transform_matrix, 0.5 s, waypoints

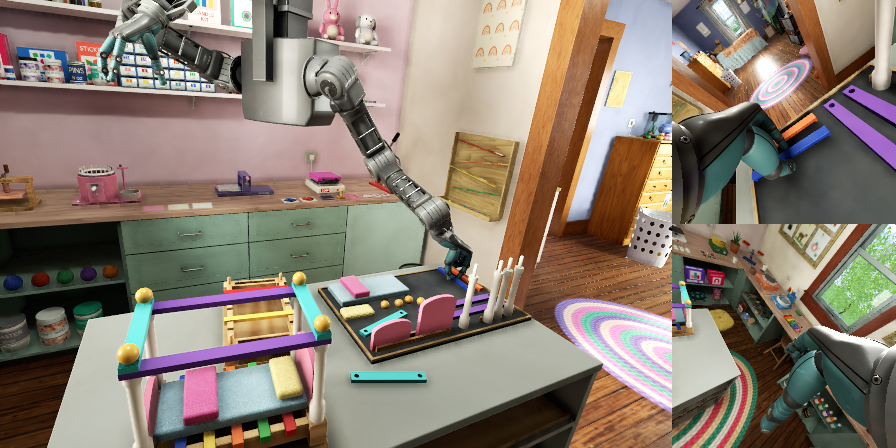R 544 49 517, 0 0 -100, 100 0 0, 96, tips 15 -12 123, 21 106 124, 4 106 125, -13 107 122. L 6 691 29, 0 0 -100, 82 -57 0, 9, tips 15 -30 125, 16 -64 125, 7 -43 74, -10 -40 66. Base. Camera 1006 909 507, -79 -51 -34, -56 82 6
right matrix: -0.001 1.000 0.000 0.544 1.000 0.001 0.000 0.049 0.000 0.000 -1.000 0.517; gripper: 0.096; thumb: 0.015 -0.012 0.123; index: 0.021 0.106 0.124; middle: 0.004 0.106 0.125; ring: -0.013 0.107 0.122
left matrix: 0.571 0.821 0.004 0.006 0.821 -0.571 0.001 0.691 0.003 0.003 -1.000 0.029; gripper: 0.009; thumb: 0.015 -0.030 0.125; index: 0.016 -0.064 0.125; middle: 0.007 -0.043 0.074; ring: -0.010 -0.040 0.066
base: 0.000 0.000 0.000

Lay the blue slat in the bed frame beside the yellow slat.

left matrix: 0.570 0.821 0.004 0.004 0.821 -0.570 0.001 0.692 0.003 0.003 -1.000 0.022; gripper: 0.008; index: 0.015 -0.063 0.125; middle: 0.006 -0.043 0.074
